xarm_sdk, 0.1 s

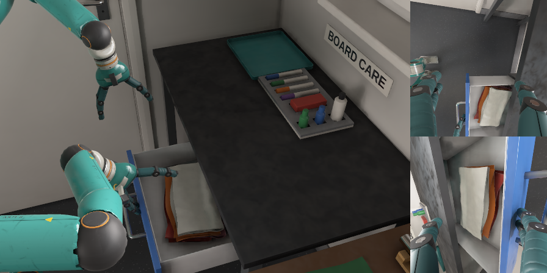R 531 -42 798, 68 2 -73, -73 0 -68, 126, tips 0 -75 145, 12 75 146, -12 75 146. L 510 223 894, 16 0 -99, 99 1 16, 126, tips 0 75 145, 12 -74 147, -12 -74 147. Base. Camera 464 -734 1622, 21 70 -68, 95 -30 -1
right.set_servo_cartesian([530.6, -41.6, 798.3, -136.9, 0.6, -89.3])
right.set_gripper_position(850)
right.move_thumb(0.0, -75.0, 145.0)
right.move_index(11.5, 74.8, 146.2)
right.move_middle(-11.5, 74.9, 146.4)
left.set_servo_cartesian([510.2, 223.0, 893.7, 170.8, 0.1, 90.5])
left.set_gripper_position(850)
left.move_thumb(0.0, 75.4, 145.5)
left.move_index(11.5, -74.0, 146.6)
left.move_middle(-11.5, -74.1, 146.7)
base.move(0.0, 0.0, 0.0)

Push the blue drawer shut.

right.set_servo_cartesian([552.1, -40.8, 799.6, -134.7, 0.9, -89.3])
right.move_thumb(0.0, -74.0, 145.2)
right.move_index(11.5, 71.3, 147.5)
right.move_middle(-11.5, 71.2, 148.2)
left.set_servo_cartesian([510.7, 223.2, 893.4, 170.8, 0.2, 90.5])
left.move_thumb(0.0, 75.3, 145.5)
left.move_index(11.5, -73.9, 146.6)
left.move_middle(-11.5, -74.0, 146.8)
base.move(0.1, 0.0, 0.0)
